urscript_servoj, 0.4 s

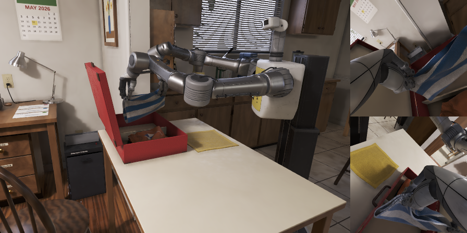R joints 93 34 -66 78 122 -83 -65, 647 22 251, 12 -4 -99, -61 78 -10, 2, tips 16 37 136, 26 55 136, 6 56 137, -11 51 131. L joints 75 48 -53 84 78 -61 1, 807 148 252, 15 -1 -99, -67 74 -11, 2, tips 17 -40 135, 31 -56 136, 7 -60 137, -11 -52 131. Torso joints 652. Base. Camera 407 1288 522, 12 -95 -30, -99 -14 3
servoj([1.6260, 0.5894, -1.1443, 1.3558, 2.1248, -1.4475, -1.1402]) # right
rq_move(249) # right
set_thumb([0.016, 0.037, 0.136]) # right
set_index([0.026, 0.055, 0.136]) # right
set_middle([0.006, 0.056, 0.137]) # right
set_ring([-0.011, 0.051, 0.131]) # right
servoj([1.3121, 0.8320, -0.9174, 1.4639, 1.3613, -1.0690, 0.0106]) # left
rq_move(251) # left
set_thumb([0.017, -0.040, 0.135]) # left
set_index([0.031, -0.056, 0.136]) # left
set_middle([0.007, -0.060, 0.137]) # left
set_ring([-0.011, -0.052, 0.131]) # left
set_torso([0.652])
set_base([0.000, 0.000, 0.0000])

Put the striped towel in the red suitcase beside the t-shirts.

servoj([1.6285, 0.5908, -1.1454, 1.3633, 2.1241, -1.4450, -1.1326]) # right
rq_move(255) # right
set_thumb([0.020, 0.072, 0.120]) # right
set_index([0.020, 0.035, 0.127]) # right
set_middle([0.005, 0.044, 0.131]) # right
servoj([1.3099, 0.8374, -0.9150, 1.4718, 1.3620, -1.0681, 0.0099]) # left
rq_move(255) # left
set_thumb([0.021, -0.074, 0.119]) # left
set_index([0.021, -0.039, 0.128]) # left
set_middle([0.006, -0.047, 0.130]) # left
set_base([0.022, -0.004, -0.0899])
